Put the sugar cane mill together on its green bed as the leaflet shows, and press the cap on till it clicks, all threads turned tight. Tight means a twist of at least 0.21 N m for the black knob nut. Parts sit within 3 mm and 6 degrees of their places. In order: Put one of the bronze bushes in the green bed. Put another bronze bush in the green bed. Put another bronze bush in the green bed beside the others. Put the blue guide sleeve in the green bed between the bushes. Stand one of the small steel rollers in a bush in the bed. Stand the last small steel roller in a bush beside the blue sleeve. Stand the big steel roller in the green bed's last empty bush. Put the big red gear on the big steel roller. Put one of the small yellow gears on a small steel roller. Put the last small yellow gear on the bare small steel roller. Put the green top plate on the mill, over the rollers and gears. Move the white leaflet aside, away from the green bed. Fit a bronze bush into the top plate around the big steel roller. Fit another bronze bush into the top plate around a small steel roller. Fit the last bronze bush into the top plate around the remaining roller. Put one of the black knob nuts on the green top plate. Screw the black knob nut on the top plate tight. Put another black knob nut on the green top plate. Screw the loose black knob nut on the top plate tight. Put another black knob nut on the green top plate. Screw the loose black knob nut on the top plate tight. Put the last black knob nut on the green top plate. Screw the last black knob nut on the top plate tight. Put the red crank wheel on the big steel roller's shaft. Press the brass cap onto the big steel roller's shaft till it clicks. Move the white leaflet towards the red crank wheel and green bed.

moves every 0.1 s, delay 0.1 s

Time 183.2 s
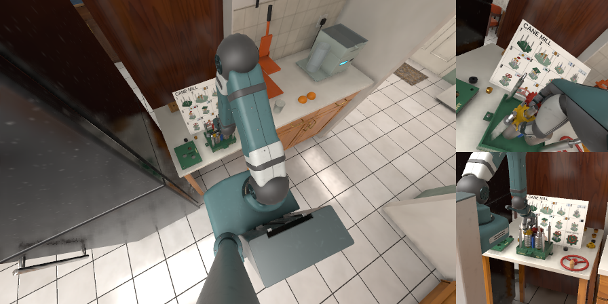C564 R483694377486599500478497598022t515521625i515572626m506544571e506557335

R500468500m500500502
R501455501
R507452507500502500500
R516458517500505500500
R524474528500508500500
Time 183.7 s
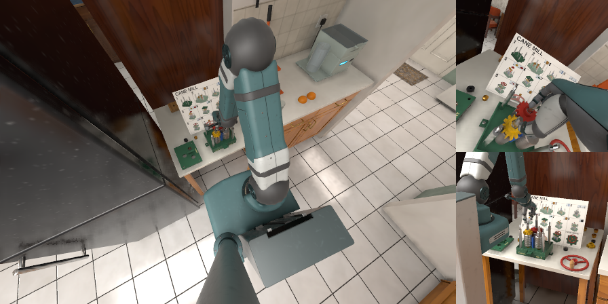C564 R485675379486599501480496598021t515521625i515573626m506543574e514542320

R529494537499510500500
R531509541499510499500
R531517543500508499500
R529521543501507499500
R528523543501506499500
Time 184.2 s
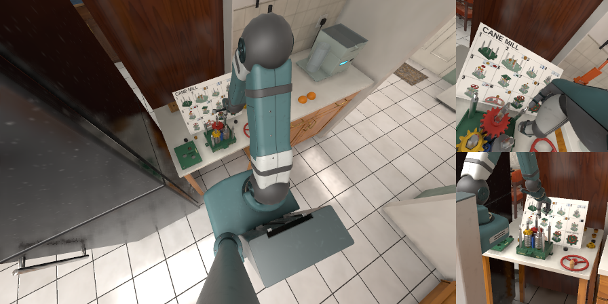C564 R499675398486599502496497600021t515521625i515573626m506543574e520548330

R527524543500505498500
R527524543500505498500
R527525543501505499500
R527524542501505499500
R528524542500504499500
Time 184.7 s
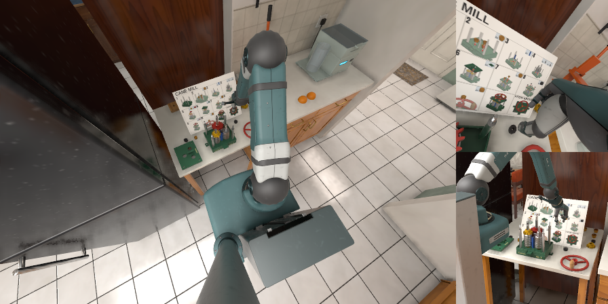C564 R510686418489599503504498600021t515521625i515573626m506543574e524560342

R528524542500504499500
R528524542500504499500
R529524542500504499500
R527525541501503498500
R525527541501502498500
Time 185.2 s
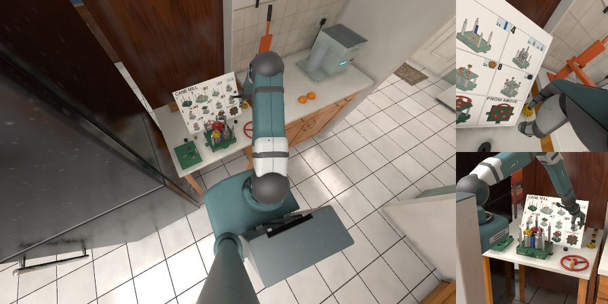C564 R524698440490600502512499599021t515521625i515573626m506543574e530578354

R520529539
R514531535500500499500
R509530528500499499500
R506527520500499499500
R503520513
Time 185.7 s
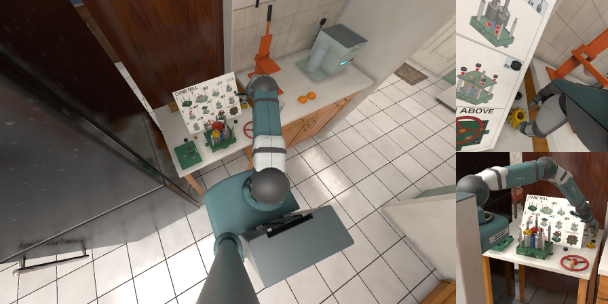C564 R533713458493600501513500599021t515521625i515573626m506543574e534604361

R501513506
R500507502
hold
hold
hold
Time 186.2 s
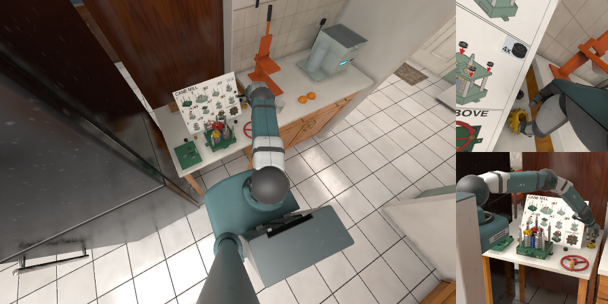C564 R534719461494600501513500599021t515521625i515573626m506543574e534614361

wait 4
R500506500t500499500
R500512500501499499500
R501514500
R501512500
R500509500
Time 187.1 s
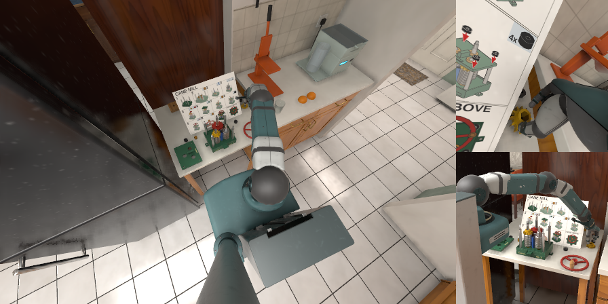C564 R534723462494600502512499599022t515521625i515573626m506543574e534619361

R500506499
R500503500
hold
hold
hold
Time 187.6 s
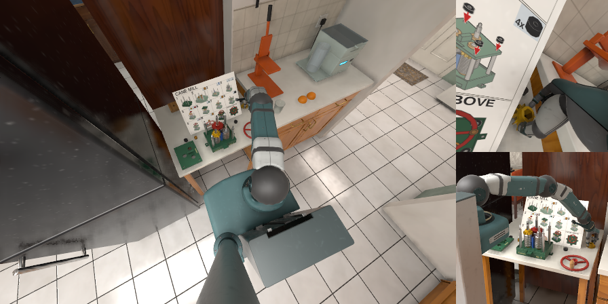C564 R534726462494600502512498599022t515521625i515573626m506543574e534621361

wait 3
Rt500506500i500494500
hold
Rt500501500i500494500
Rt500502499i500498499
Rt500507498i500494498
Rt501512497i501490497m500500497
Rt501514497i501488497
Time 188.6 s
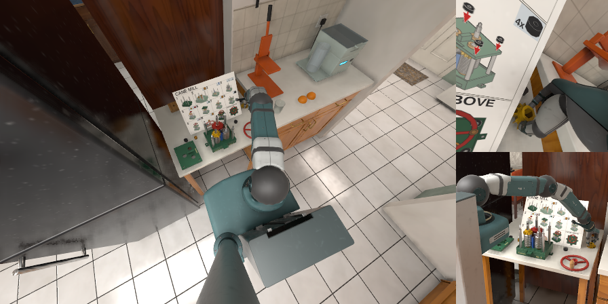C564 R534726461494600502512499599017t515523624i515568625m506543574e534621361

Rm500500497
Rm500500497
Rm500500497
Rm500500497
hold
Rm500500497
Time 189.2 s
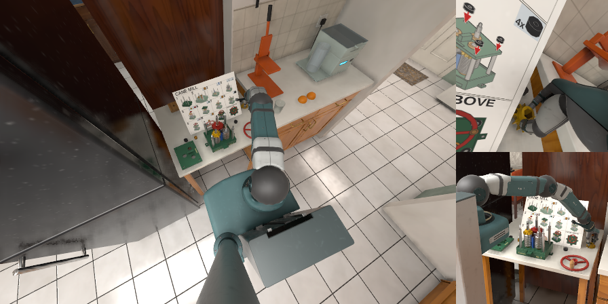C564 R534726461494600502512499599013t515527624i515566625m506543568e534621361

hold
R500493499
R500481497499500500500m500501497
R502468489
R505460475499500499500
R503459462499499498500
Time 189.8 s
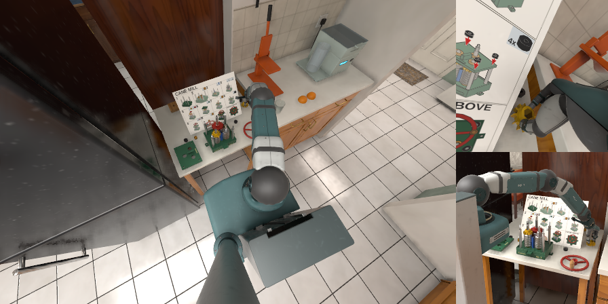C564 R534719459494600502512499599013t515527624i515566625m506544564e535612361

R497462456499498498500
R487467454499497499500
R478470455499496499500
R473472456499495500500
R470473457499495500500
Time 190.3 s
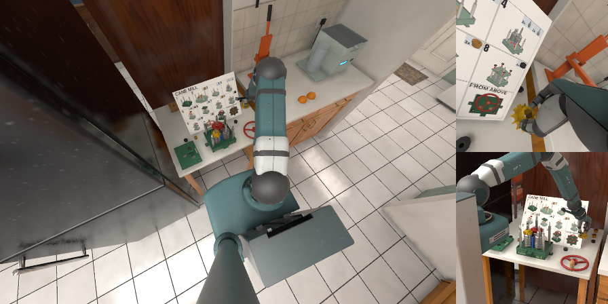C564 R531701438496600502508499600013t515527624i515566625m506544563e533579354

R470473456499495500500
R470472456499495501500
R471471456499496501500
R472470456499496502500
R473471456499496502500
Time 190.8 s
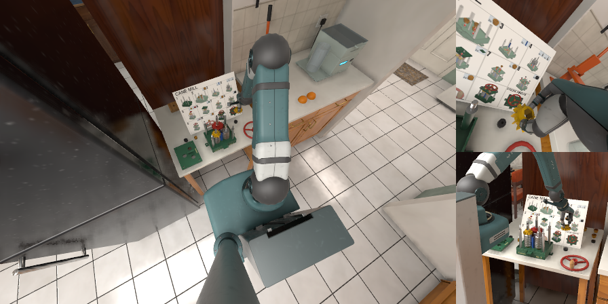C564 R516685414495600501499499600013t515527624i515566625m506544563e525555339

R473472455499496502500
R472478455499494501500
R472487457499493500500
R475496463499492500500
R479503471499493499500
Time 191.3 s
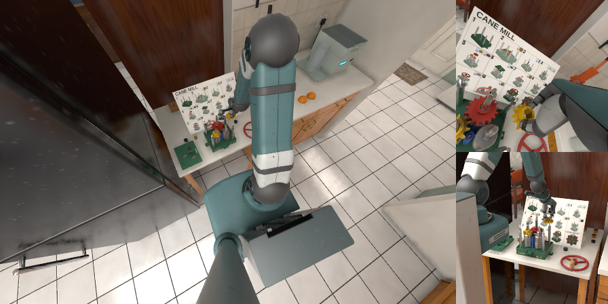C564 R503675392493600500489499599013t515527624i515566625m506544563e521543325

R485507481499495500500
R492507491500497500500
R497505497
hold
R499501500
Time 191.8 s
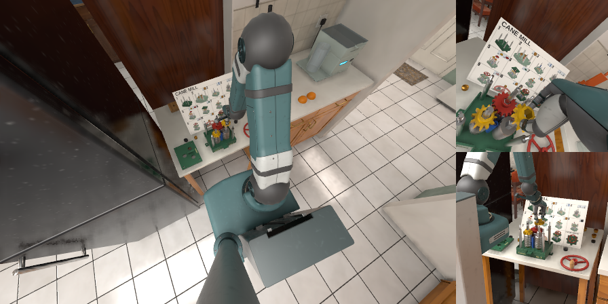C564 R498677385494600500482499598013t515527624i515566625m506544563e518544324

hold
hold
R500499500
hold
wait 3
R500502500
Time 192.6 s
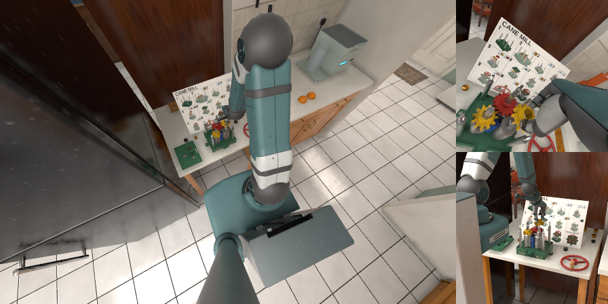C564 R498678385494600500482499598013t515527624i515566625m506544563e518544325

R500506500
R500511500
R500515500
R500517500t499510498i502490498m500501500
R500517500
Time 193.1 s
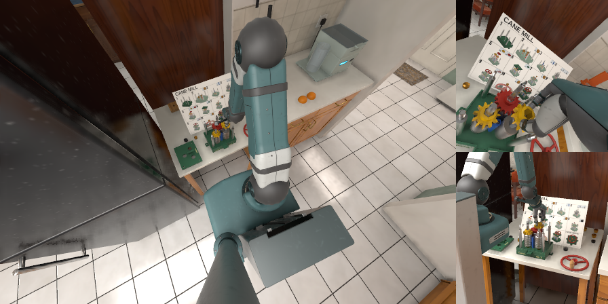C564 R498683385494600500482499598013t515527624i515566625m506544563e517547328

R501513500
R501510500
R501505500
Rt502510497
hold
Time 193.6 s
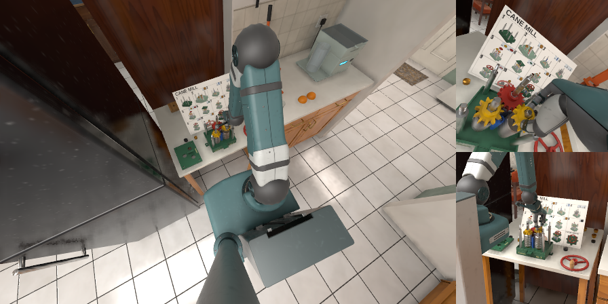C564 R498688385494600500482499598014t513527624i516566625m506545563e516552333

hold
R500501500
R500503500
R500504500500501501500
R500504500500503502500
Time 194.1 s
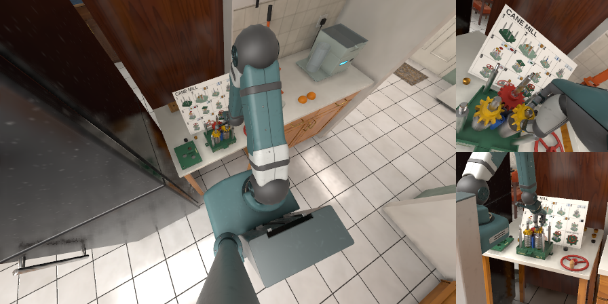C564 R498689385494600500483499598013t514527624i516566625m506545563e516552334

R501503500499505504500
R501502500499508505500
R502501500499509507500
R502501499500510508500
R502500499500510508500
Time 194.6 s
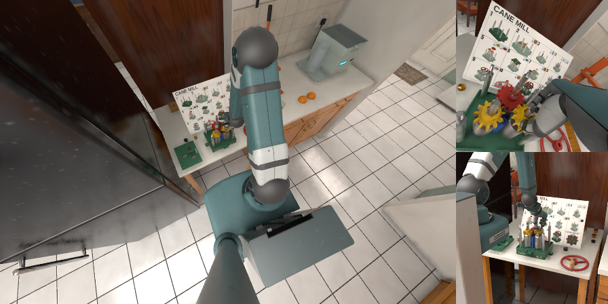C564 R498691385485599500495499600013t514527624i516566625m506545563e516554336

R502501499500510508500t503510498i501490497
R502502500500509507500
R501503500500507505500
R501505500500504503500
R500506500
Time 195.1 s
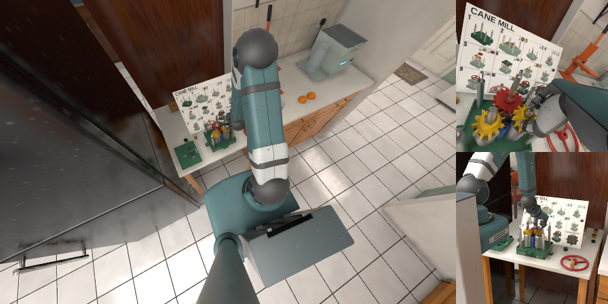C564 R498691385474597503510499599014t514527624i516565625m506545563e516555337

R500506500
R500506500
R500505500
R500504500
hold
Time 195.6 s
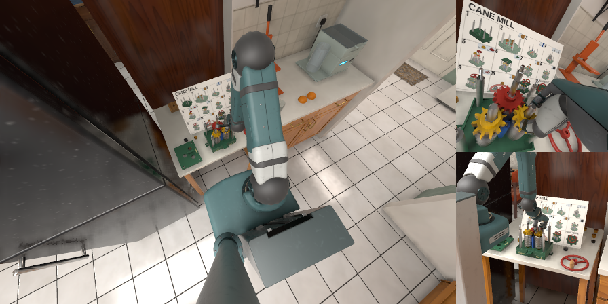C564 R498694385474596503511499599014t514527624i516565625m506545563e516558339

hold
R500501500
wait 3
Rt502505499i501495499
Rt500499500i500499500
Rt500498500i500502500
Rt500496500i500504500
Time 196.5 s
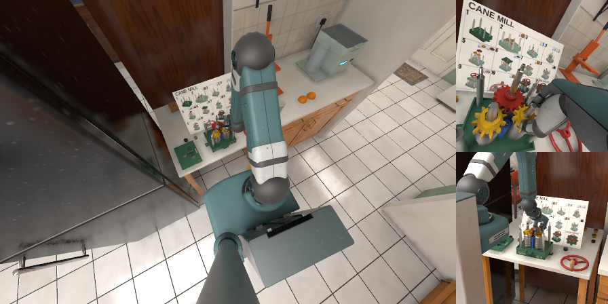C564 R498695385474596503511499599015t514525624i516566625m506545563e516558340

Rt500490500i500512500m500499503
Rt501485500i500515500m500498507
Rt501488500i500511500m500498507
Rt501495500m500499507
Rm500500505
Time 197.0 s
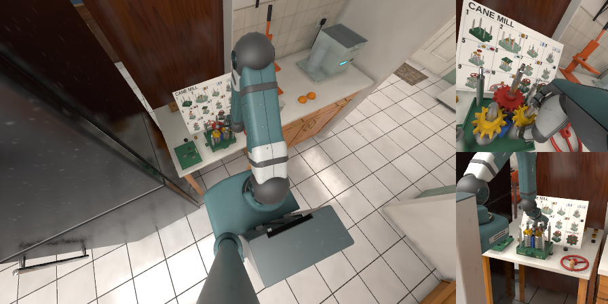C564 R498695385474596503511499599035t515511624i516581625m506543570e516558340

hold
hold
hold
R500494500
R500482500
R498471495498501501500
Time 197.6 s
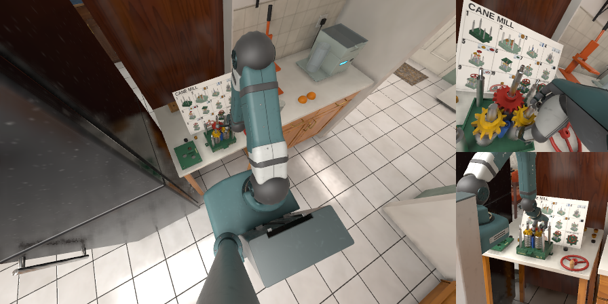C564 R498692385474596503511499599035t515512624i516581625m506543574e516556337

R495463485493503503500
R490467473488505504500
R485479462483507504500
R481489455479508504500
R479493453479508503500
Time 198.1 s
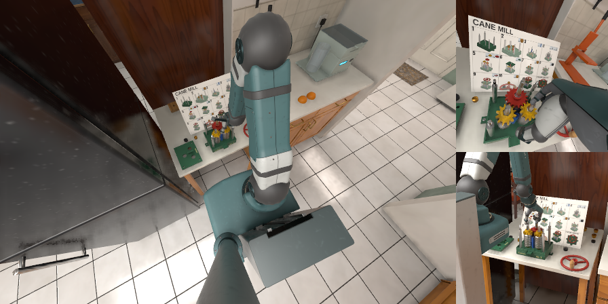C564 R492679370467593485520522596035t515512624i516581625m506543574e517541320

R479492451480508501500
R479490451482507500500
R479489451483506499500
R478488452484505497500
R478488451485504496500
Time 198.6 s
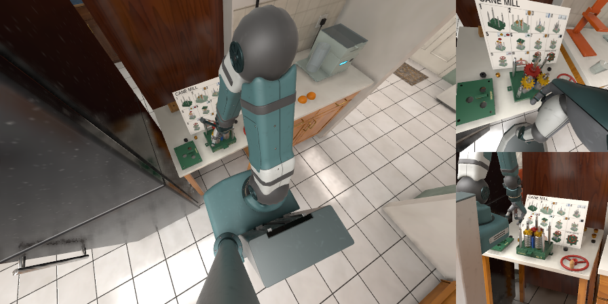C564 R483673345464585462531549581035t515512624i516581625m506543574e514535307

R478487451486503494500i499500500
R478487451487502493500
R477487451488501491500
R477488451489500489500
R478487452490499488500
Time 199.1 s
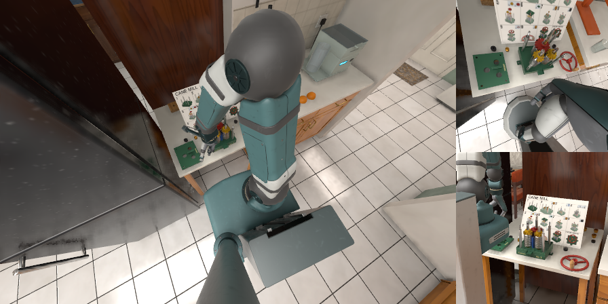C564 R473667321471580447540561569035t515512624i515582625m506543574e512532296

R480487454492497487500
R482488457494496487500
R485489463496497488500
R487491471498497490500
R492494482499498493500
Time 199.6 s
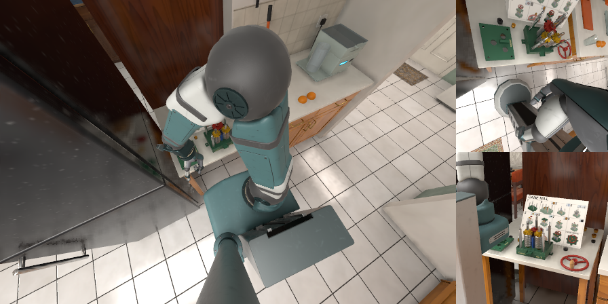C564 R463661297491578438550557565035t515512624i515582625m506543574e507532288

R497497494
R501499502499499499500
hold
hold
B503500497
